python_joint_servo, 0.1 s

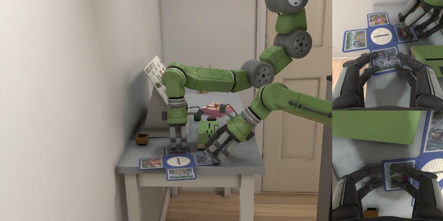R joints 3 -11 55 57 143 123 64, 503 -194 -1, 3 9 -100, 31 95 10, 21, tips 18 -19 130, 18 18 131, -18 18 131, -18 -18 130. L joints -40 -16 6 115 151 71 -97, 440 -58 29, 63 -34 -70, -48 -88 0, 42, tips 18 29 147, 18 -29 147, -18 -29 147, -18 29 147. Torso joints 705. Base. Camera 880 860 457, -29 -92 -27, -95 32 -5
right.servo_j([0.048, -0.197, 0.954, 0.999, 2.492, 2.147, 1.113])
right.gripper.move(0.021)
right.move_thumb(0.018, -0.019, 0.130)
right.move_index(0.018, 0.018, 0.131)
right.move_middle(-0.018, 0.018, 0.131)
right.move_ring(-0.018, -0.018, 0.130)
left.servo_j([-0.699, -0.281, 0.106, 2.016, 2.631, 1.247, -1.690])
left.gripper.move(0.042)
left.move_thumb(0.018, 0.029, 0.147)
left.move_index(0.018, -0.029, 0.147)
left.move_middle(-0.018, -0.029, 0.147)
left.move_ring(-0.018, 0.029, 0.147)
torso.move(0.705)
base.move(0.000, 0.000, 0.000)

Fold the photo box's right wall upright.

right.servo_j([0.047, -0.190, 0.961, 0.992, 2.487, 2.157, 1.093])
right.gripper.move(0.020)
right.move_thumb(0.018, -0.018, 0.131)
right.move_ring(-0.018, -0.018, 0.131)
left.servo_j([-0.701, -0.282, 0.105, 2.016, 2.630, 1.246, -1.689])
